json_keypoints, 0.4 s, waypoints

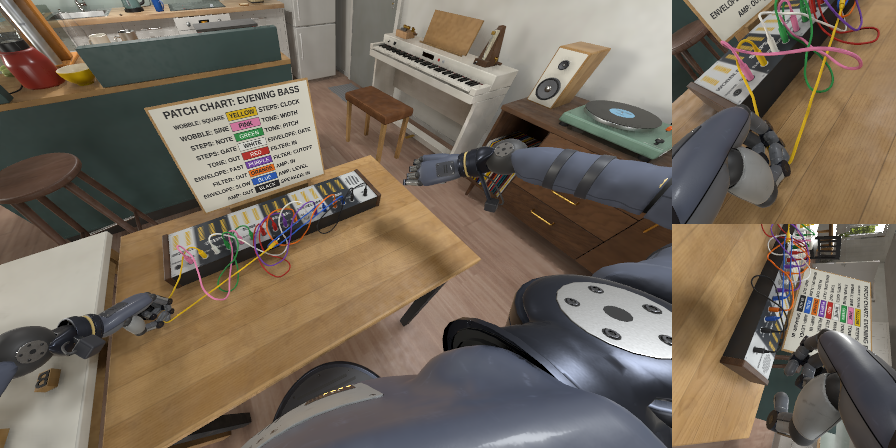R 505 -438 174, 70 -12 -70, 17 99 0, 11, tips 17 28 106, 18 65 108, 7 43 74, -10 40 66, -22 39 59. L 424 292 25, -13 -24 -96, -87 48 0, 0, tips 20 -55 95, 19 -50 109, 7 -45 62, -10 -43 56, -22 -42 51. Base. Camera 121 -30 605, 58 -24 -78, -38 -93 0
{"right": {"points": [420.8, -424.0, 258.8, 502.3, -453.3, 174.2, 507.5, -422.8, 174.3], "thumb": [17.4, 28.4, 105.9], "index": [17.6, 65.3, 107.6], "middle": [6.7, 43.3, 73.8], "ring": [-10.1, 40.1, 66.2], "little": [-21.7, 39.2, 59.3]}, "left": {"points": [440.3, 320.5, 140.7, 415.8, 296.4, 25.3, 433.2, 286.7, 25.3], "thumb": [19.6, -55.0, 95.4], "index": [19.3, -49.6, 108.6], "middle": [6.7, -45.0, 62.3], "ring": [-10.1, -43.2, 55.9], "little": [-22.0, -41.9, 51.1]}, "base": [0.0, 0.0, 0.000]}

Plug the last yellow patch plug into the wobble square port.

{"right": {"points": [420.6, -423.3, 259.1, 502.1, -452.7, 174.7, 507.2, -422.2, 174.7], "thumb": [17.4, 28.3, 105.9], "index": [17.3, 65.6, 107.4], "middle": [6.7, 43.4, 74.0], "ring": [-10.2, 40.4, 65.8], "little": [-21.2, 38.6, 58.6]}, "left": {"points": [441.1, 319.0, 139.5, 416.2, 295.2, 24.2, 433.8, 285.4, 24.1], "thumb": [20.2, -55.8, 98.6], "index": [24.2, -32.2, 92.9], "middle": [6.7, -44.8, 63.2], "ring": [-10.6, -43.6, 55.2], "little": [-21.6, -41.9, 51.1]}}
